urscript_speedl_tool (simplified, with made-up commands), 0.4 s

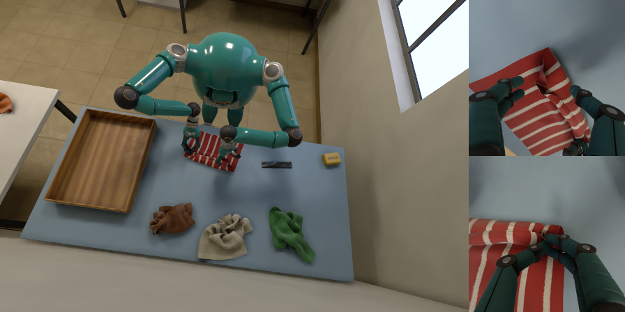R -129 1093 466, -8 79 -60, -98 4 17, 0, tips 0 -4 142, 12 6 145, -12 5 145. L 63 1051 410, 4 99 -12, -72 -6 -69, 72, tips 0 45 145, 12 -44 147, -12 -44 147. Base. Camera 1117, 9 92 38, 99 -10 0

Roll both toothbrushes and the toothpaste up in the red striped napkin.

right: speedl(in_tool([0.000, 0.000, 0.000, 0.00, 0.00, 0.00]), a=5)
right: rq_move(255)
right: set_thumb([0.000, 0.000, 0.000])
right: set_index([0.000, 0.000, 0.000])
right: set_middle([0.000, 0.000, 0.000])
left: speedl(in_tool([-0.020, 0.036, -0.006, 0.17, -0.26, -0.55]), a=5)
left: rq_move(108)
left: set_thumb([0.000, 0.000, 0.000])
left: set_index([0.000, 0.000, 0.000])
left: set_middle([0.000, 0.000, 0.000])
set_base([0.000, 0.000, 0.000])
